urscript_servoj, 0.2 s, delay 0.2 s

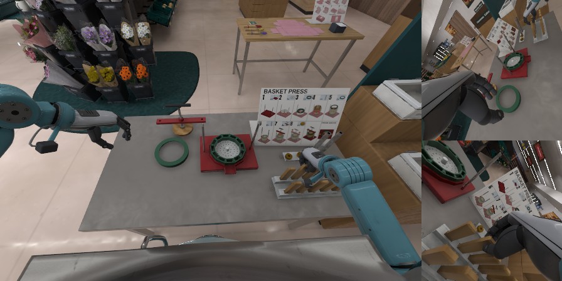R joints -14 29 8 121 13 -67 6, 379 -398 144, 4 -26 -97, 100 1 4, 7, tips 16 36 124, 24 59 125, 6 59 125. L joints 26 58 -16 121 74 -77 -7, 416 271 312, 0 0 -100, -70 71 0, 35, tips 15 -22 124, 24 -72 125, 7 -72 125. Torso joints 408. Base. Head -3 53. Camera 112 -4 696, 60 -3 -80, -5 -100 0
servoj([-0.2382, 0.5141, 0.1366, 2.1160, 0.2189, -1.1609, 0.0968]) # right
rq_move(236) # right
set_thumb([0.016, 0.036, 0.124]) # right
set_index([0.024, 0.059, 0.125]) # right
set_middle([0.006, 0.059, 0.125]) # right
servoj([0.4621, 1.0182, -0.2707, 2.1165, 1.2896, -1.3355, -0.1239]) # left
rq_move(161) # left
set_thumb([0.015, -0.022, 0.124]) # left
set_index([0.024, -0.072, 0.125]) # left
set_middle([0.007, -0.072, 0.125]) # left
set_torso([0.408])
set_base([0.000, 0.000, 0.0000])
set_head([-0.0515, 0.9230])

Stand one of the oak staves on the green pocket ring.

servoj([-0.0488, 0.5869, 0.0795, 2.2114, 0.3255, -1.3950, 0.0822]) # right
rq_move(255) # right
set_thumb([0.016, 0.049, 0.119]) # right
set_index([0.023, 0.052, 0.123]) # right
set_middle([0.006, 0.053, 0.122]) # right
servoj([0.4624, 1.0179, -0.2710, 2.1146, 1.2900, -1.3352, -0.1254]) # left
set_thumb([0.015, -0.021, 0.124]) # left
set_middle([0.006, -0.072, 0.125]) # left
